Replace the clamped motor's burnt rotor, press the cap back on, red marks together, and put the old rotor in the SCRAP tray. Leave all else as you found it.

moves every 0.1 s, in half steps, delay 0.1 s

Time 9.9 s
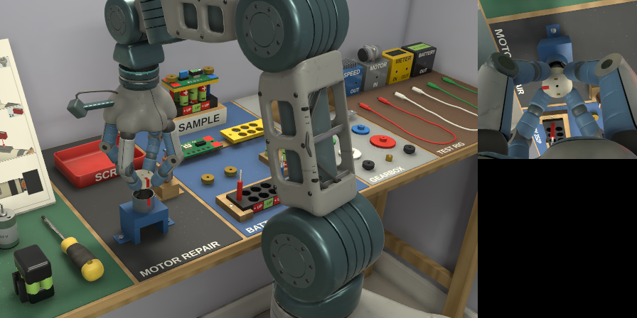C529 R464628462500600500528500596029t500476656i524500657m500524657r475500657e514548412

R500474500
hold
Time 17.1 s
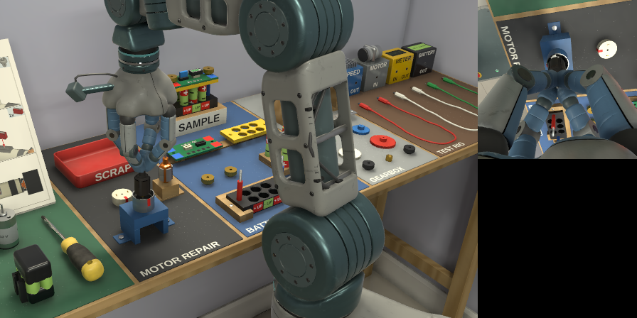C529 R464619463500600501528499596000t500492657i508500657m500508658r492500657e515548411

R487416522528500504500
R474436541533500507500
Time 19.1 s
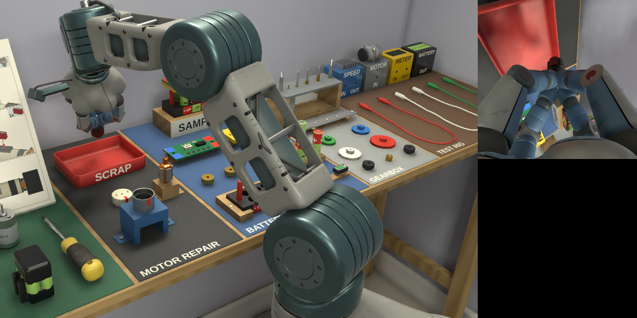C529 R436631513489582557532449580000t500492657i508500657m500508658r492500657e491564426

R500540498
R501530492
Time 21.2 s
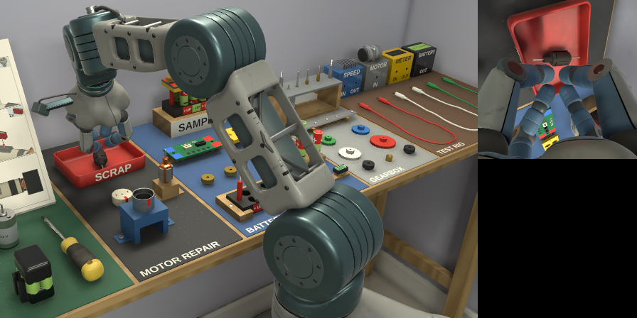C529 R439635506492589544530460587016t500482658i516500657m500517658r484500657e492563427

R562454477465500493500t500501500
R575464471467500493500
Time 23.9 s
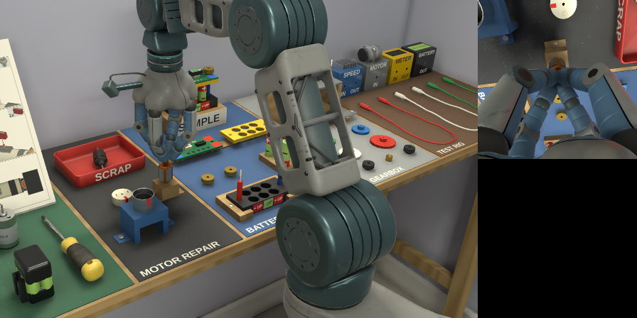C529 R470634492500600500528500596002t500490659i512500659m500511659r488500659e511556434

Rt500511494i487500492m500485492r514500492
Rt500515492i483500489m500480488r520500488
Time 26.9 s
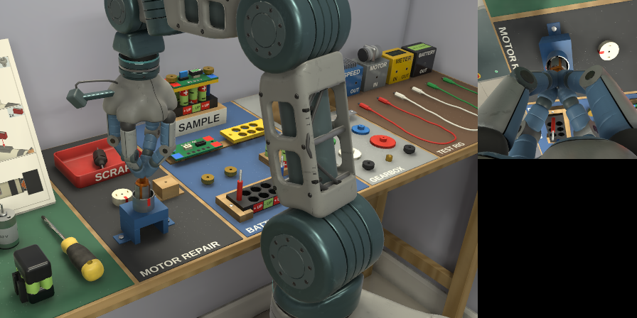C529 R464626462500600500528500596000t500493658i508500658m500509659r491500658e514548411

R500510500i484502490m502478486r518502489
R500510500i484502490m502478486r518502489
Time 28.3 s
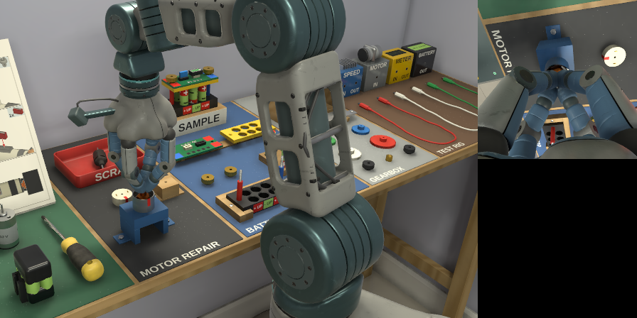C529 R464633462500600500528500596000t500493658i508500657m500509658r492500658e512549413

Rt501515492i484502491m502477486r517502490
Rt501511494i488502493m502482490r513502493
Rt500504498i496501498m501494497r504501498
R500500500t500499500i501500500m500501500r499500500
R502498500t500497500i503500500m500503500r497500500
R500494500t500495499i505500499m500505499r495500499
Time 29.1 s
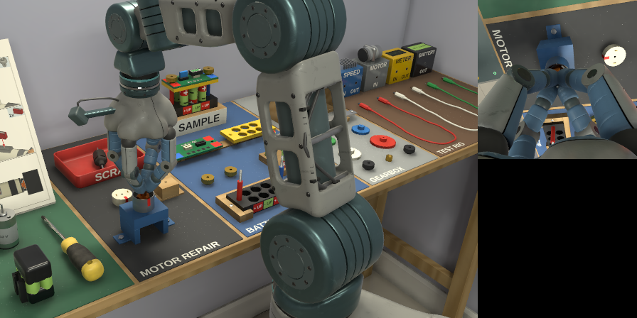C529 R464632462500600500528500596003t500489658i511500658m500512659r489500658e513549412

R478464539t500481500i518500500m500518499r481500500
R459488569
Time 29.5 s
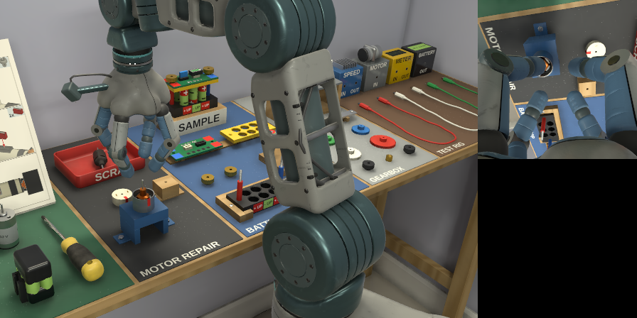C529 R458626472500600500528500596046t500467657i532500657m500532657r467500658e506554423

R465572557
R476586539
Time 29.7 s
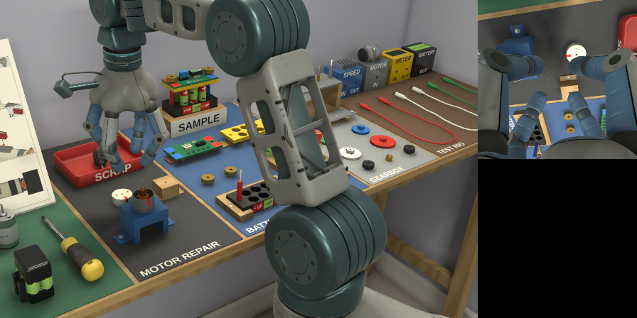C529 R453632480501600499529501596047t500467657i533500657m500533657r467500658e501559429

R489576521
R497558510
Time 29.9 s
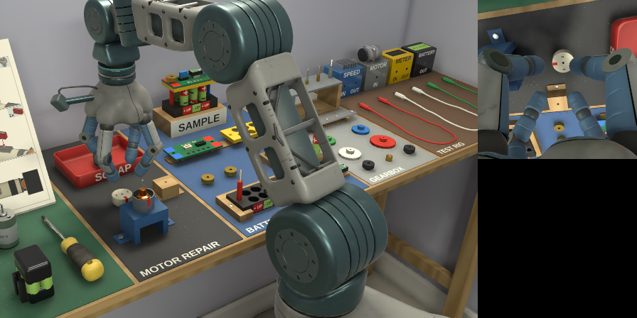C529 R451641483501600499529501596047t500467657i533500657m500533657r467500658e499562432

R500532502
hold
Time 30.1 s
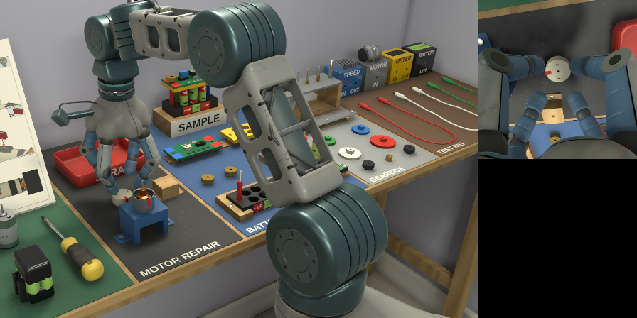C529 R451646484500600499529501596047t500467657i533500657m500533657r467500658e499563433

hold
hold
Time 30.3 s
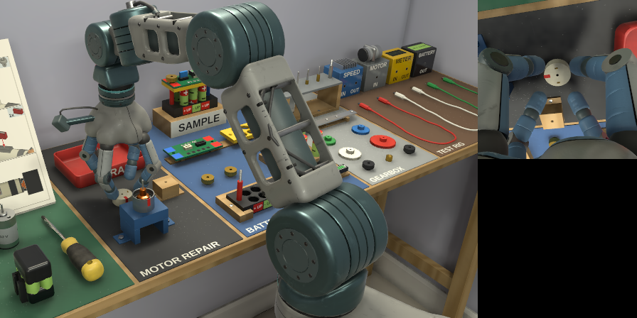C529 R451647484500600500528500596047t500467657i533500657m500533657r467500658e498563433

R500514502
R500526502
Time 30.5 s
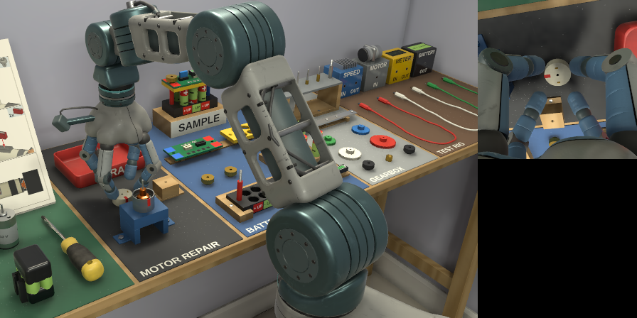C529 R451647484500600500528500596047t500467657i533500657m500533657r467500658e499563433

R500530502
R500526500
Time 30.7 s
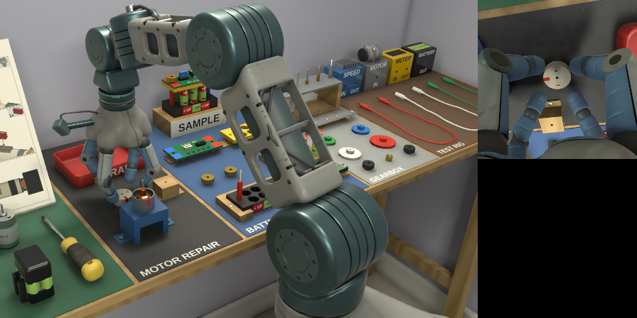C529 R451650484500600500528500596047t500467657i533500657m500533657r467500658e498563434

hold
hold
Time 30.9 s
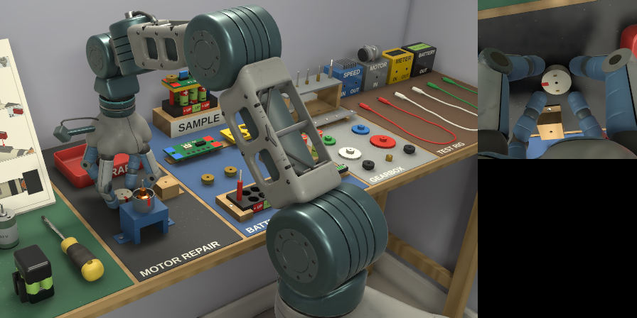C529 R451653484500600500528500596047t500467657i533500657m500533657r467500658e497564434

R502500500
Rt500505500i496500500m500496500r505500500
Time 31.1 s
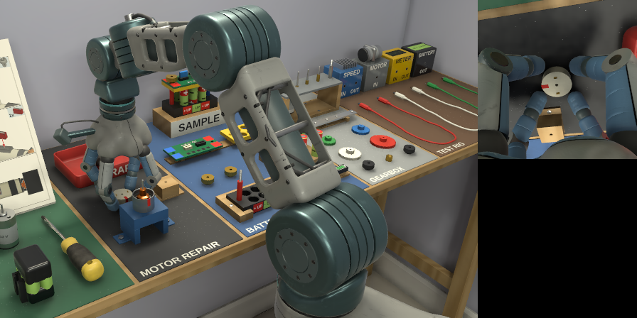C529 R451653484500600500528500596047t500467657i533500657m500533657r467500658e497564434

hold
Rt500505500i496500500m500496500r505500500
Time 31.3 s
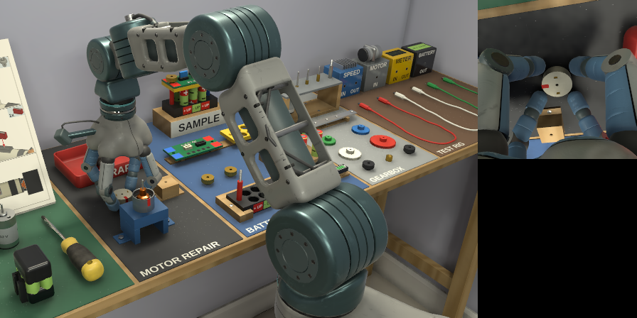C529 R451653484500600500528500596041t500470658i530500657m500531657r470500658e497564434

Rt500505500i496500500m500496500r505500500
Rt500505500i496500500m500496500r505500500
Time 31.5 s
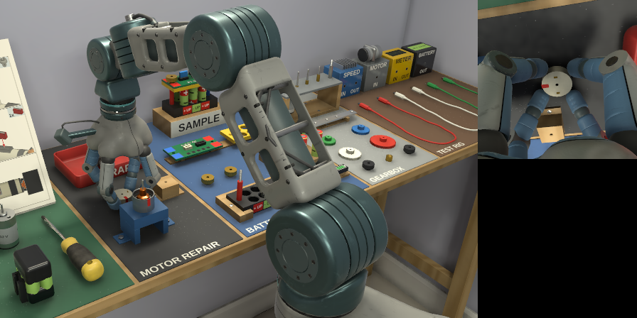C529 R451653484500600500528500596038t500472658i529500657m500529657r472500658e497564434

Rt500505500i496500500m500496500r505500500
Rt500501500i499500500m500499500r501500500
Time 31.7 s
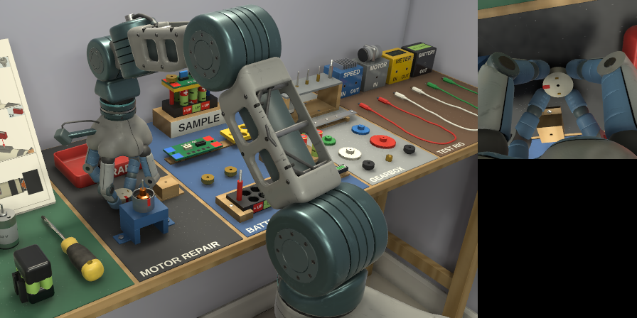C529 R451653484500600500528500596034t500475658i527500658m500527657r474500658e497564434

Rt500512494i481500492m500481492r519500491
Rt500525486i464500478m500464478r537500477
Rt500533478i453500464m500453464r548500462
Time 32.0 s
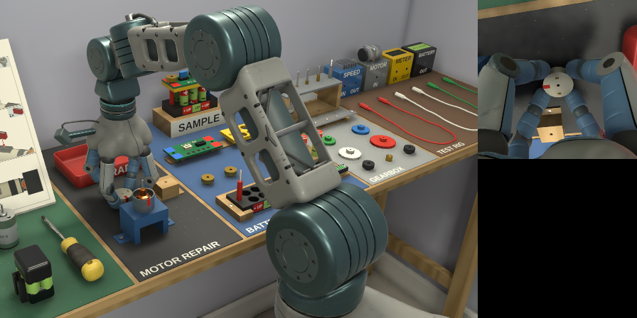C529 R451653484500600500528500596032t500475658i526500657m500526657r475500658e497564434

Rr546500464
Rt500531480i455500465
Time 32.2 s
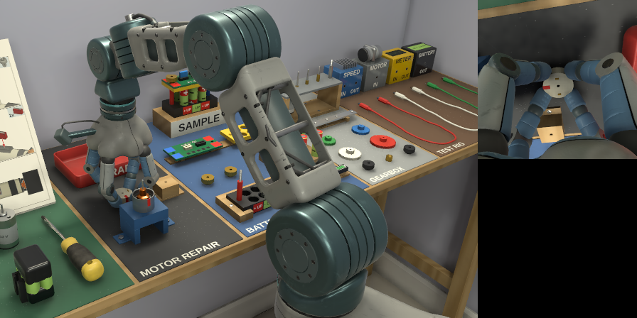C529 R451653484500600500528500596029t500477656i525500657m500525657r476500657e497564434

hold
hold
R500472498
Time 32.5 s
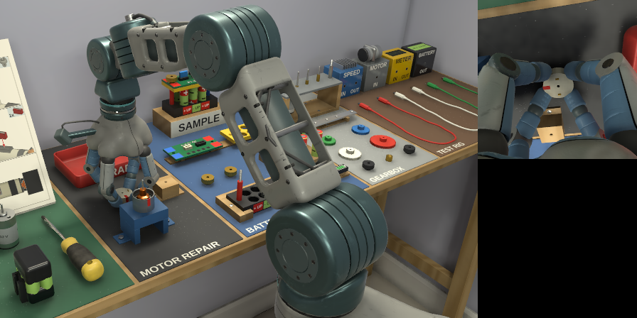C529 R451653484500600500528500596029t500477656i524500657m500525657r477500657e497564434

R501442496
R506416489
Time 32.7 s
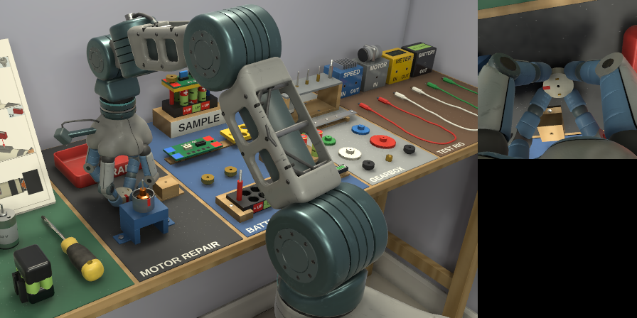C529 R451649484500600500528500596029t500477656i524500657m500525657r477500657e499562433

R513404480
R524406463
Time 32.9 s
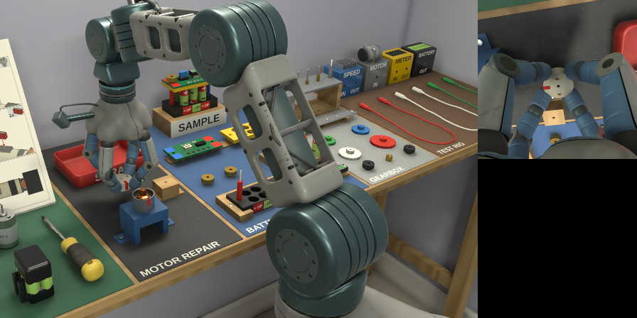C529 R452643483500600500528500596029t500477656i524500657m500525657r477500657e500561431

R533418444
R541442427
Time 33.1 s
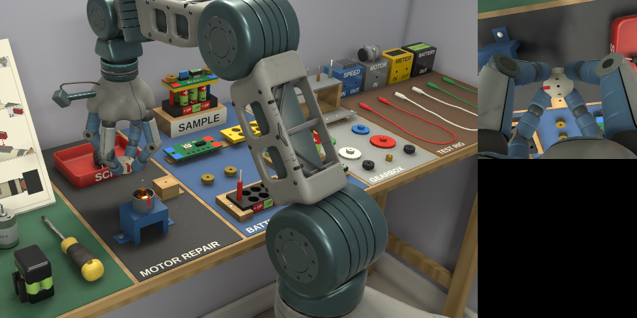C529 R454632479500600500528500596029t500477656i524500657m500525657r477500657e503557427

R546466420
R538496437
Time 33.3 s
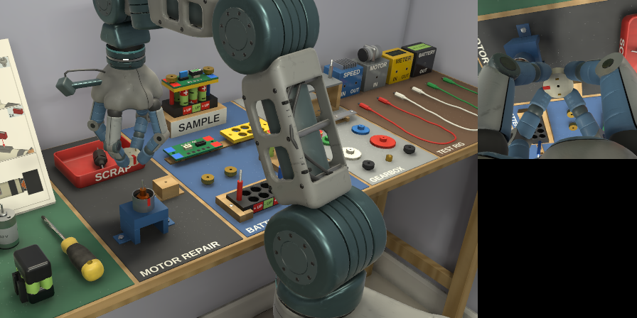C529 R458625472499600500528500596029t500477656i524500657m500525657r477500657e508552420

R524516461
R511518481
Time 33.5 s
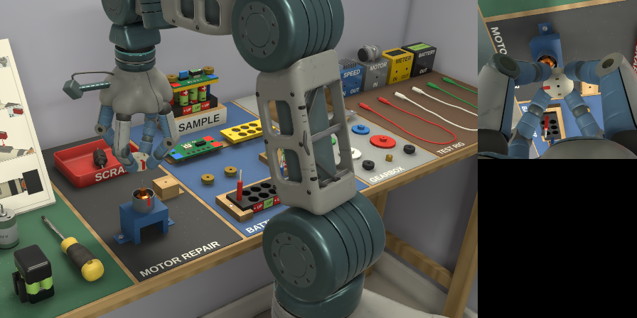C529 R463625464499600500528500596029t500477656i524500657m500525657r477500657e514548412

hold
hold
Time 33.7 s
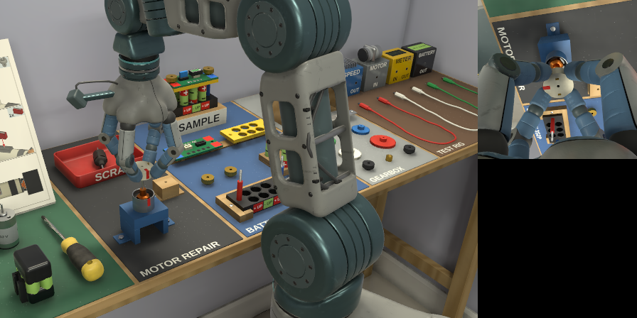C529 R464626462500600500528500596029t500477656i524500657m500525657r477500657e514548411

hold
R500502500
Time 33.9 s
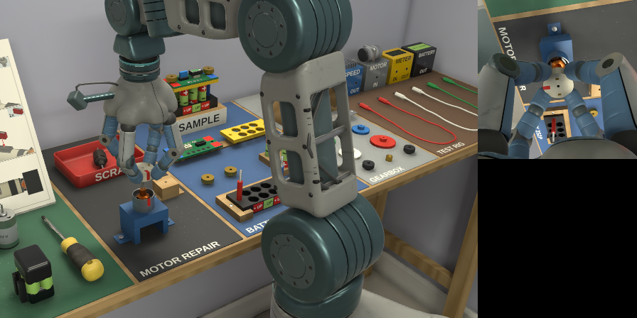C529 R464626462500600500528500596029t500477656i524500657m500525657r477500657e514548412

R500508500
R500512500
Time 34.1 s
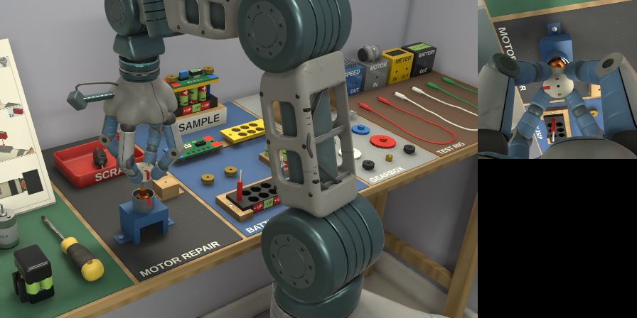C529 R464627462500600500528500596029t500477656i524500657m500525657r477500657e514548412

R500512500t500530481
R500510500
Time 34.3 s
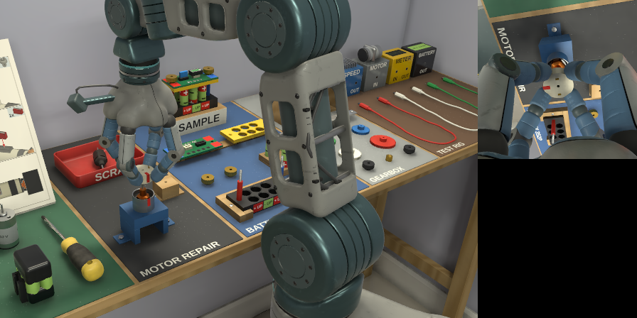C529 R464628462500600500528500596029t500477656i524500657m500525657r477500657e514548412

R500510500
R500510500
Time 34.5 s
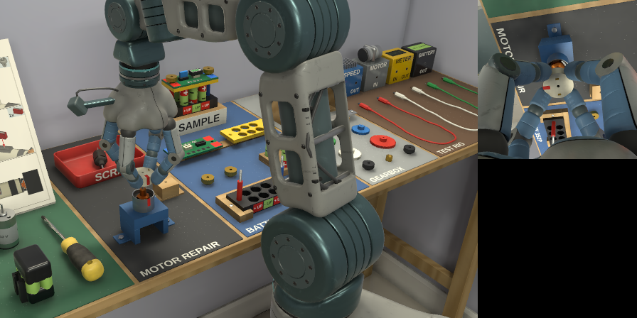C529 R464629462500600500528500596029t500477656i524500657m500525657r477500657e513548412

R500510500
R500510500
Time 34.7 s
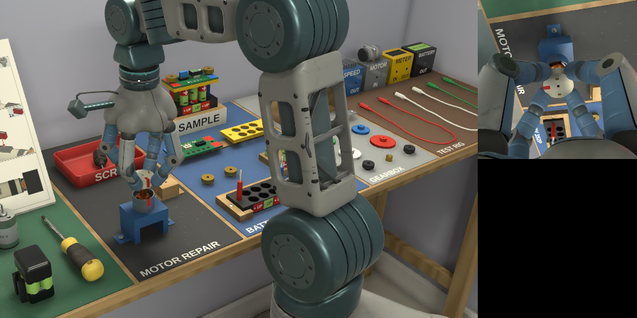C529 R464630462500600500528500596029t500477656i524500657m500525657r477500657e513548412

R500510500
R500510500
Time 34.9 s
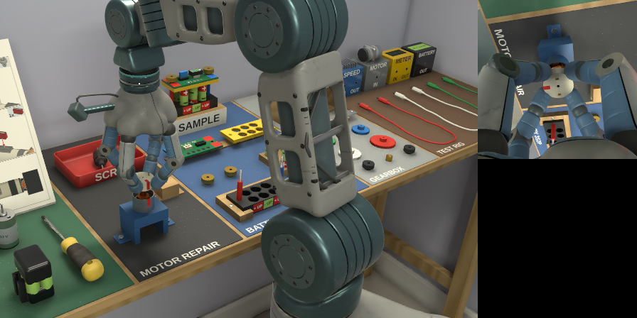C529 R464631462500600500528500596029t500477656i524500657m500525657r477500657e513549412

R500510500
R500510500
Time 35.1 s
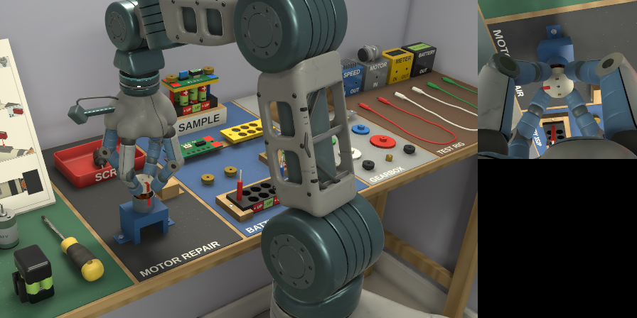C529 R464632462500600500528500596029t500477656i524500657m500525657r477500657e513549412

R500510500
R500508500
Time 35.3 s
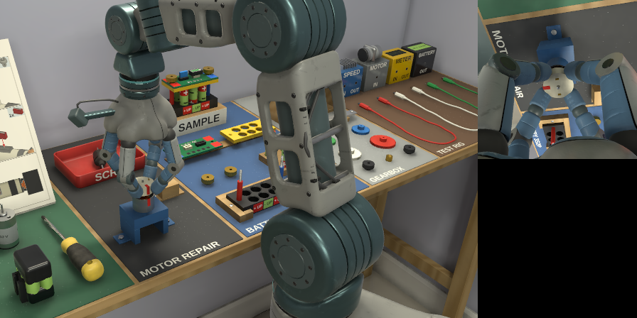C529 R464634462500600500528500596029t500477656i524500657m500525657r477500657e513549413

hold
hold
